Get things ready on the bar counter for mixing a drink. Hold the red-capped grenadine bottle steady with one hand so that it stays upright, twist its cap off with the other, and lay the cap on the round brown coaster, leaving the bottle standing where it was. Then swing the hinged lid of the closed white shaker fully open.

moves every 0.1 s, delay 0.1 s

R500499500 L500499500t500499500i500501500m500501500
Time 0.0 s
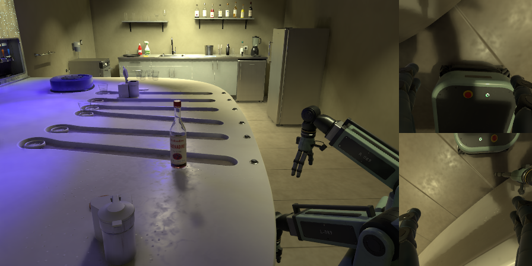C520 R612641540500600500431500427126t500425646i512574647m488574647e628591524 L572738493500600500568500573126t500575645i512426647m488426647e584665475

L506499504500503500500t500488500i500512500m500512500
L514498511501508501500i500512500m500512500
L527497520503517502500t500489500i500511500m500511500
L539495528504526502500t500493499i500511499m500511499
L547493531505533502500t500494500i500511500m500511500
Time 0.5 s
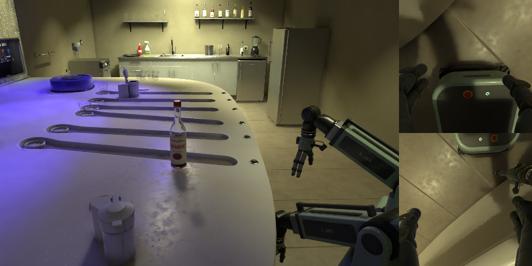C520 R612641540500600500431500427126t500425646i512574647m488574647e628591524 L580737499498600503580500560103t500561646i512441647m488441647e591664478

L550491531505537503500t500494500i500511500m500511500
L549490529505539503500t500494500i500512500m500512500
L548490527505539503500t500493500i500512500m500512500
L542491522505535503500t500492500i500511500m500511500
L534492517504528502500t500491500i500505500m500505500
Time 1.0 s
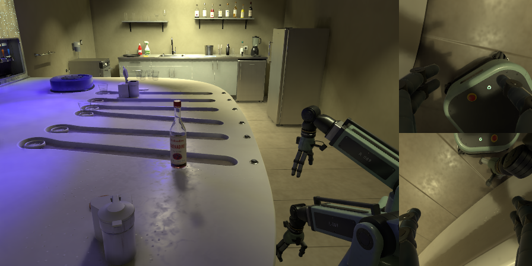C520 R612641540500600500431500427126t500425646i512574647m488574647e628591524 L601734511497599511600502508076t500552646i512458647m488458647e608662483

L522494511503519502500t500491500i500504500m500504500
Lt500491500i500502500
Lt500499500i500504500m500504500
Lt500487498i500513498m500513498
L500499500500500499500t500495499i500504499m500504499
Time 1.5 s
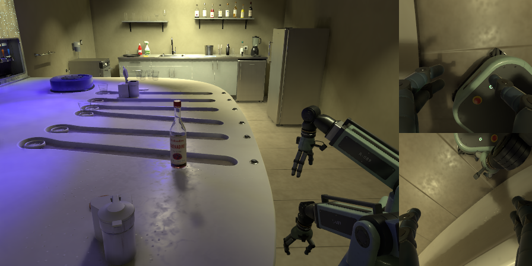C520 R612641540500600500431500427126t500425646i512574647m488574647e628591524 L607732514497599514600504491059t500541646i512465646m488465646e612661484

Lt500484498i500508499m500508499
Lt500503501i500493501m500493501
hold
hold
hold
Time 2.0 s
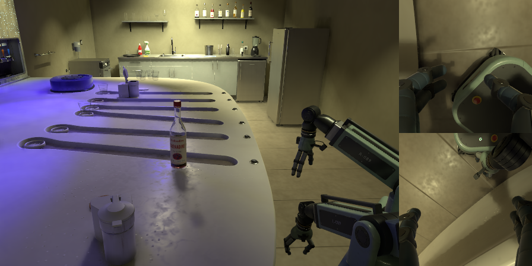C520 R612641540500600500431500427126t500425646i512574647m488574647e628591524 L607732514498599514600503491057t500538646i512463647m488463647e612661484

hold
R500497500 L500497500
R500492500e500493500 L500492500e500493500
R499487500e500487500 L500486500e500487500
R499481500e500481500 L500481500e500481500
R499477500e500477500 L500476500e500477500
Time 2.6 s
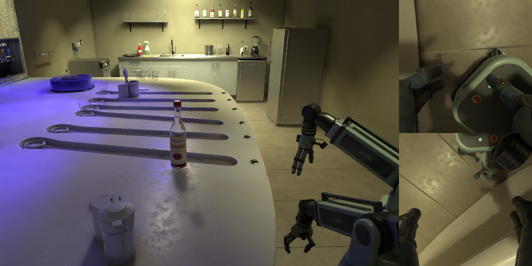C520 R612637540500600500431500427126t500425646i512574647m488574647e628587524 L607728514498599514600503491059t500539646i512462647m488462647e612657484

R500471500e500473500 L500472500e500473499
R500470500e500471500 L500470500e500471499
R500470500e500471500 L500470499e500471499
R500471500e500472500 L500471499e500471499
R500470500e500471500 L500470500e500471500
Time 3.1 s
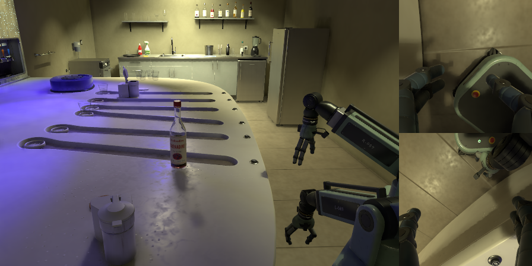C520 R612625540500600500431500427126t500425646i512574647m488574647e628574524 L607716514498599514600503491059t500539646i512462647m488462647e612644483

R500471500e500472500 L499471500e500472500
R499473500e500474500 L499473500e500473500
R499473500e500474500 L500474500e500474500
R499474500e500475500 L500475500e500475500
R500475500e500476500 L500475500e501476500
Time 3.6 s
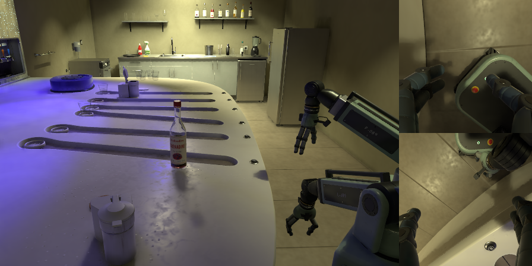C520 R612613540500600500431500427126t500425646i512574647m488574647e628563524 L607704514498599514600503491059t500539646i512462647m488462647e612633483

R500476500e500477500 L500475500e500476500
R500478500e500478500 L500477500e500478500
R500476500e500476500 L500476500e500476500
R500474500e500475500 L500474500e500475500
R500476500e500476500 L500476500e500477500
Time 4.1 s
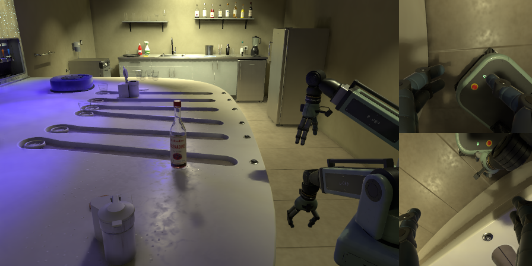C520 R612603540500600500431500427126t500425646i512574647m488574647e628552524 L607693514498599514600503491059t500539646i512462647m488462647e612622483

R500476499e500476500 L500476500e500476500
R499474500e500474500 L499474500e500474500
R499472500e500472500 L499472500e500473500
R499472500e500473500 L499472500e500473500
R500475500e500476500 L500476500e500476500
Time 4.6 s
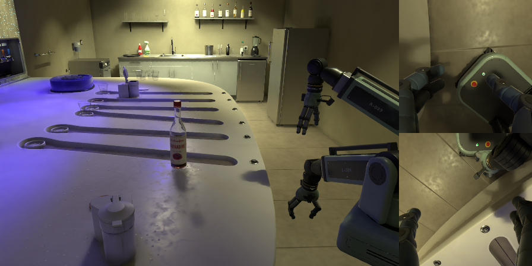C520 R612591540500600500431500427126t500425646i512574647m488574647e628541524 L607682514498599514600503491059t500539646i512462647m488462647e612611484

R500475500e500475500 L500475500e501476500
R500473500e500474500 L500473500e501474500
R500475500e500475500 L500474500e500475500
R500478500e500478499 L500478500e500477500
R499482500e500481499 L500482500e500482500
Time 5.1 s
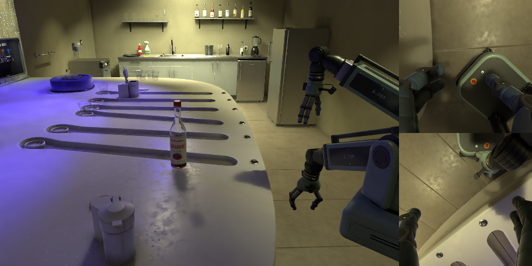C520 R612581540500600500431500427126t500425646i512574647m488574647e628530524 L607672514498599514600503491059t500539646i512462647m488462647e612600484

R499487500e500487499 L500488500e500487500
L500493500
hold
hold
hold
R491502501496504503500t500511500i500488500m500488500 L499491502499510500500
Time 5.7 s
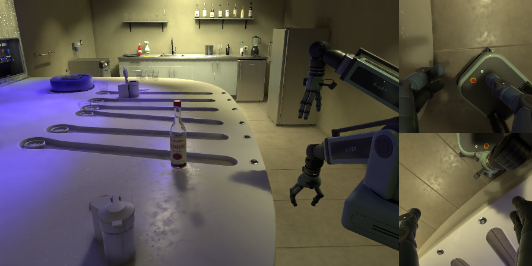C520 R612578540500600500431500427126t500425646i512574647m488574647e628527524 L607669514498599514600503491059t500539646i512462647m488462647e612597484

R482505502491509506500t500512500 L498483504498522500500
R471508505485515509500t500511499i500489499m500489499 L497474506498535499500
R464510507481519511500t500501500i500500501m500500501 L495468507499543499500
R460510509478521512500t500513502i500491502m500491502 L493463507500548498500
R459510509478522512500t500500499i500499500m500499500 L490461505501550499500
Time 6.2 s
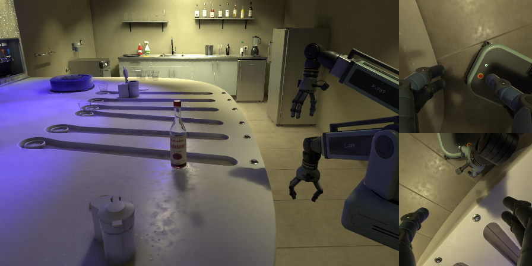C520 R599582542485597480419477446106t500438646i512562648m488562648e624531536 L606658517505599511583502445059t500539646i512462647m488462647e608589487

R458509509478523512500t500501499 L486459503502551500500
R457508509478524512500t500504500i500498500m500498500 L482458502504551501500
R456508509478524511500t500520501i500486501m500486501 L476457500505551502500
R455508509479525511500t500504501i500497500m500497500 L470456499506551503500
R454509508480525510500t500492499i500505499m500505499 L463454497507550505500
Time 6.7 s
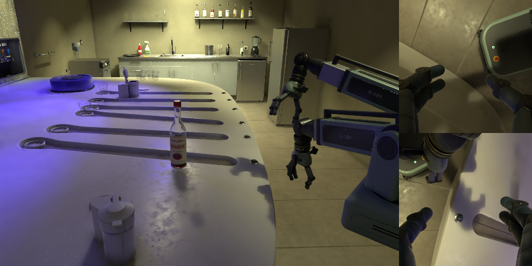C520 R582585545462584462413453484084t500451647i512552648m488552648e620540550 L599642518511599510529507404059t500539646i512462647m488462647e598575488

R454510507480525510500 L458451497508550507500
R454511506480525509500 L453449497508549509500
R454511506481526508500i500502499m500502499 L450449498507547511500
R454511505481526507500 L448448499506545512500
R454512505481527507500 L447448501505543513500
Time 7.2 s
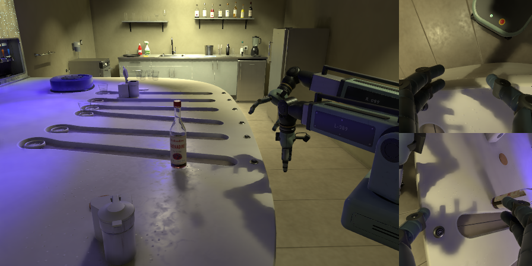C520 R561589549436565459423444531103t500439646i512560647m488560647e615553554 L580620517509599514456517412059t500539646i512462647m488462647e584558486

R454512505480526506500 L447447503504541513500
R454512505480526506500 L448447504503539513500
R453512505480526506500 L449446505502538513500
R453511505481526506500 L449446506501538513500
R453510505481525506500 L449446507500537513500
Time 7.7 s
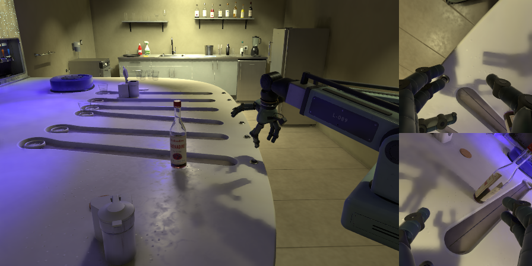C520 R538595552415546472451456575104t500439646i512560647m488560647e607566551 L554595519499598518409506459059t500539646i512462647m488462647e569540488

R454509506481524507500 L450446508499537513500
R453509505481523507500 L450446508498537512500
R453509505481523507500 L450446508497537512500
R453511503481524507500 L449447508496537513500
R454512502481524507500 L450448507495536513500
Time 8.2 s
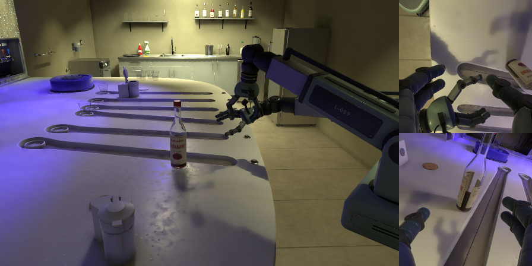C520 R520599555406533490482476595104t500439646i512560647m488560647e595576544 L534574523492598518401490508059t500539646i512462647m488462647e553520494

R460512500483522506500 L456454506495532511500
R468511500486518505500 L464461505495527509500
R477509499490514504500 L474471503496520507500
R485506499493510503500 L482480502497513505500
R492504499 L490489501499507503500
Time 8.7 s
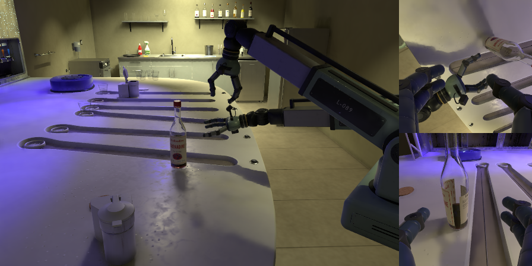C520 R505604556404525511510497599104t500439646i512560647m488560647e584584536 L517557525485598516415479549059t500539646i512462647m488462647e542506499

hold
hold
hold
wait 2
R500498500 L501498500
R500497500
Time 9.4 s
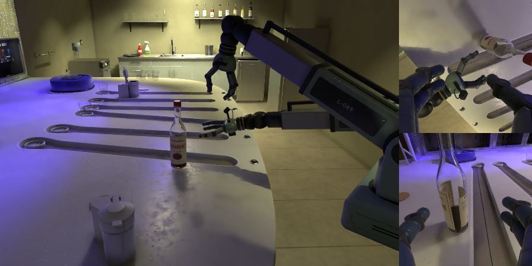C520 R503604556404524513514500599104t500439646i512560647m488560647e583585535 L515555525484597516418478553059t500539646i512462647m488462647e541506499

hold
hold
hold
R491501495500499500500t500503500
R481504490t500509501i500494501m500494501
R468507485500497500500t500504500i500496500m500496500
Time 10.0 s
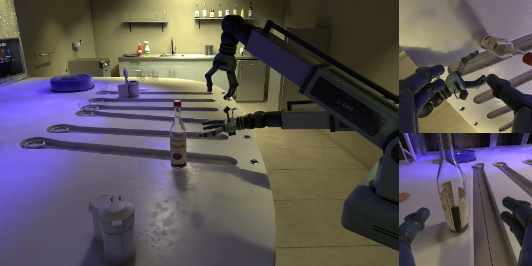C520 R502604555404524513513500599102t500440646i512560647m488560647e580585535 L516555525484597517418477553059t500539646i512462647m488462647e541505499

R460509482500497500500t500508501i500493501m500493501
R454510488t500500499i500497499m500497499
R452510495i500496500m500496500
R457509501t500499499i500496499m500496499
R464508502t500502500i500496500m500496500
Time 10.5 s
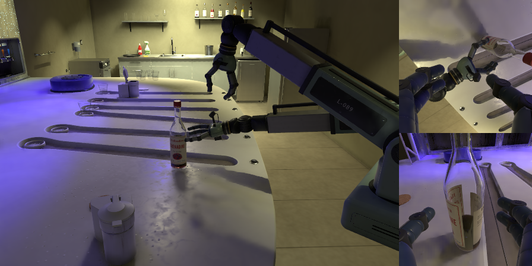C520 R481609551404524510510500599089t500445646i512552647m488552647e562589534 L515555525484597517418478553059t500539646i512462647m488462647e541505499

R474506502t500504500
R482503501t500504500i500494500m500494500
R491501501t500504500
R496500500t500503500i500495500m500495500 L501499500
Rt500503500i500495500m500495500
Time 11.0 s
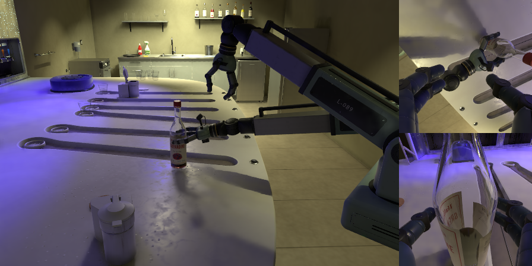C520 R474611552404524510510500599078t500450646i512546646m488546646e555591535 L515555525484597517418478552059t500539646i512462647m488462647e541505499

Rt500503500i500495500m500495500
Rt500499500i500495500m500495500
Ri500495500m500495500
Ri500495500m500500501
Rt500503500i500498500m500498500
Rt500514499i500492499m500491499
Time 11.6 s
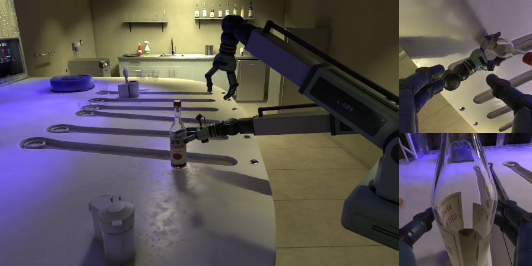C520 R473611552404524510510500599072t500451646i512539647m488541647e554591535 L516555525484597516418478552059t500539646i512462647m488462647e541505499

Rt500526497i500483497m500481497
Rt500535492i500474494m500473494
Ri500474494m500473494
Rt500534490i500469492m500468492
hold
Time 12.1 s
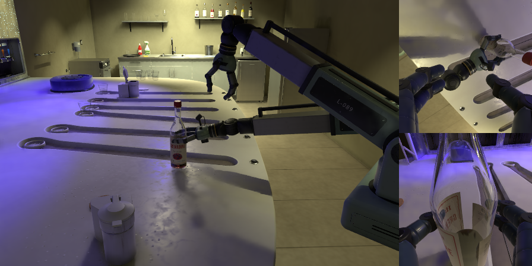C520 R473611552404524510510500599059t500461645i512536646m488538646e554591535 L516555525484597516418478552059t500539646i512462647m488462647e541505499

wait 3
R501496499
R502493499500499500500 L501498499
R505488496500498500500 L501496498501500502500
R511485493500497500500 L502493497503500503500
R522486485500495500500 L503491496504500504500
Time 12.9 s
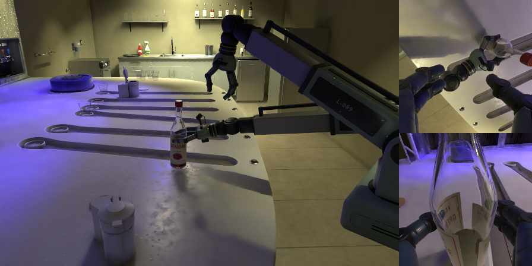C520 R474609551403524508508500600059t500461645i512536646m488538646e556589535 L515554525482597518418476552059t500539646i512462647m488462647e542505498

R534490476500491500500 L503490495505500505500
R544493468499488500500 L500493494505499504500
R550495463499486500500 L497497494503498503500
R553497460500485500500 L494504495500498499500
R553497459500484500500 L493509497496499496500
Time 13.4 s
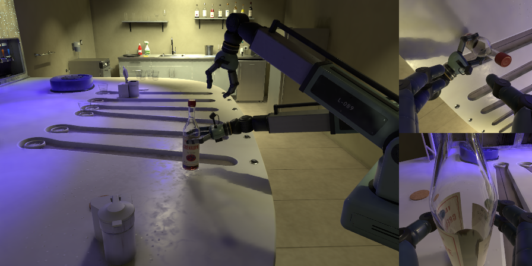C520 R492607537403524492492500600059t500461645i512536646m488538646e573587530 L515552523478595522419470550059t500539646i512462647m488462647e544505493

R549497462500486500500 L493511498494499494500
R544498467500488500500 L495509499494500494500
R534501474500492500500 L497506500495500495500
R525504481 L498504500496500496500
R514507489 L499502500497500497500
